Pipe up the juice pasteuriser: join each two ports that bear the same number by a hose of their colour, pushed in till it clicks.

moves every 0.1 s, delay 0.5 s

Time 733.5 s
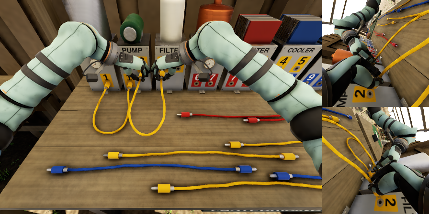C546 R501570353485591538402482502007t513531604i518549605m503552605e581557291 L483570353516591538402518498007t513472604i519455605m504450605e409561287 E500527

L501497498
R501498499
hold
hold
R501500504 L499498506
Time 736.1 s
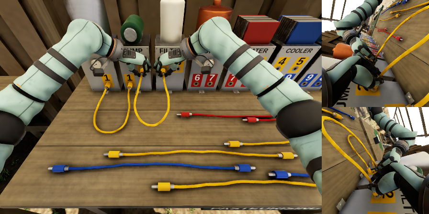C545 R503571362481591537402482494007t514531604i518549605m503552605e574557294 L483570362514591539402518494007t514473604i520456605m504451605e415560291 E500527

R503506515 L496506516
R503505513
R502505511 L497505512
hold
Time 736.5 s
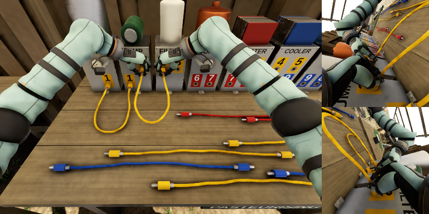C545 R503571365481591537402482493006t517532604i521549605m503551606e571557296 L483571366515591539402518494006t517472604i519455606m505451605e417560293 E500527

R503505509
hold
Rt497523489i495482492 L497505511t498473488
R502503505t496521490i496484493m501489495 L498503506t498475490i497519492m499510496
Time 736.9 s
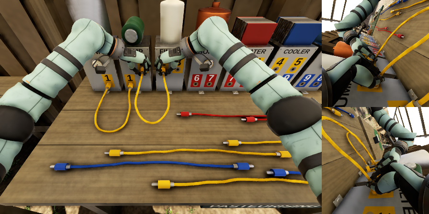C545 R503571368480591537402482493005t520533603i521550605m503552606e569556297 L483571368515591539402518495007t518471604i519454606m505450605e419560295 E500527

R501501500t496519492i497484494m501490496 L499501501t498477490i497518492
R501500499t497518492i500485494 L500500498t498478491i497517492
R501499496 L500499497
Rt497517493m501491497 L500498497t499479492i498516493m500509497
Ri501486494
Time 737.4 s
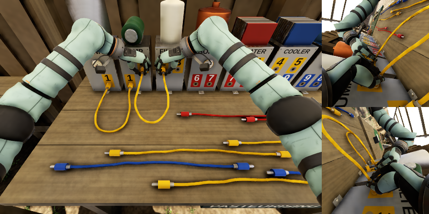C545 R503571368481591537402482493005t520533603i519550605m503552606e569556297 L483571368515591539402518495007t518471604i519454606m505450605e419559295 E500527

Ri501487495 Lt499479492i496514494
Rt498517493
hold
Rt497514495i499489496m500492497 L499499498t500482494i496512495m501507497
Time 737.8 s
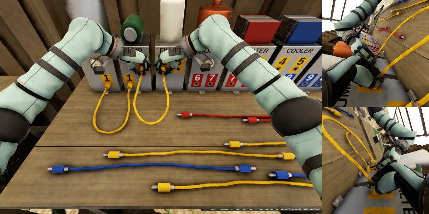C546 R503570364481591537402482494006t518532603i516550605m503552606e572556294 L483570364514591539402518494007t516472604i520455606m503450605e417559291 E500527

Rt496504498i499497498m500498498 Lt499492497i497502498m501501498
Rt495493501i500504500m500503499 Lt498502499i498492499m501495499
Rt495490501i500506500m501505499 L500498498t498506500i499488500m500493500
R501498498t495490500i500507500 Lt498507500i500488499m500494500
Rt497492500i500504500 Li499493500
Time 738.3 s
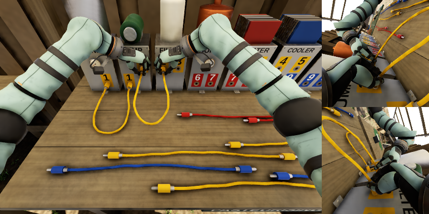C546 R503570363481591537402482494006t518532604i518550605m503552606e572556293 L483570363514591539402518493007t515472605i521456606m503451606e416559290 E500527

Rt499497500 Lt499502500i499498500m500499500
Rt501500500
Rt501501500
R501498498
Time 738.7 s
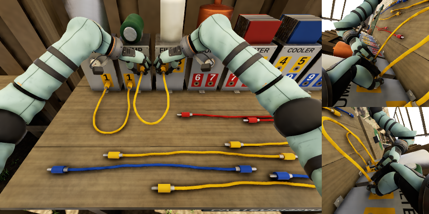C546 R503570363481591537402482494016t514526605i518554605m503555605e573556293 L483570363514591539402518493017t514475604i519447606m503445605e416559290 E500527

R501497498 L500497498
R501496498 L500496498
R502492496500501500500 L499491497500498500500
R504485494500503500500 L499485494500496500500
R509479490500508499500 L498479490499492501500
R515475486499515499500 L496474486499485501500
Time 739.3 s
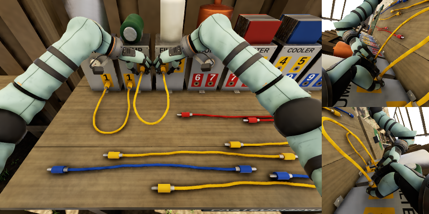C546 R503570363481591537402482494023t513522604i518557605m504557605e573556293 L483570363514591539402518493023t512479604i518443606m503443605e416559290 E500527

R520476484498520500500 L496473484498478501500
R523480483498522500500e530482489 L497477483497475501500
R525484484498524499500e527480488 L496481484498474501500
R526487485498525499500 L495485485498473501500
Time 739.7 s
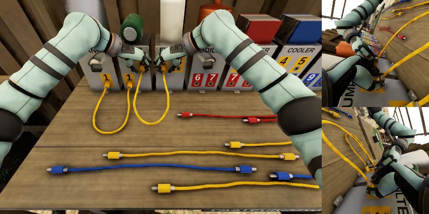C546 R504567362482591537402482496023t513522604i518557605m504557605e574554293 L482566362513591539402518490023t512479604i518443606m503443605e415557290 E500527

R527491485497525499500 L495489485497473501500
R531494485497526499500 L494492484497473501500
R536495485497527499500 L493495484498473501500
R540498485497527499500 L492498484498474501500
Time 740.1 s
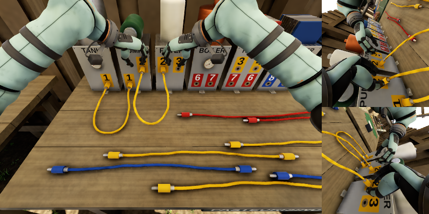C546 R513557356494592539404483524023t513522604i518557605m504557605e587547289 L480556356499592538409515461023t512479604i518443606m503443605e409548288 E500527

R544502485497527498500 L491502484497475500500
R547506486497527498500 L489507485497476500500
R550509487498526499500 L488511485498478501500
R552511487498526499500 L488513486498479501500
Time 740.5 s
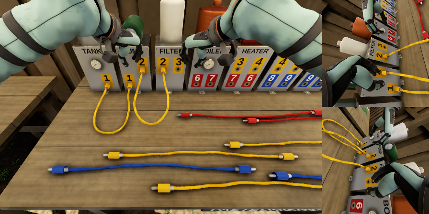C546 R528554349512593534424487564023t513522604i518557605m504557605e601538281 L476552349481593530437512423023t512479604i518443606m503443605e408536286 E500527

R549510488497524499500 L489513487498481501500
R543509490497521498500 L490512488498483501500
R534507492498516498500 L491509490498487500500
R522505494498511499500 L494506493499491500500
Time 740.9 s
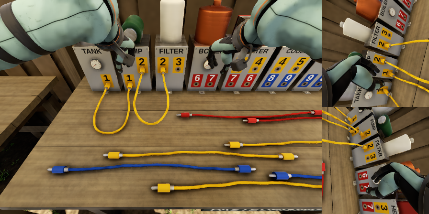C546 R546555344525594524452490587023t513522604i518557605m504557605e608534274 L472554343472594519465509407023t512479604i518443606m503443605e408531285 E500527

R512502496499507500500 L497502496500495500500
hold
hold
hold
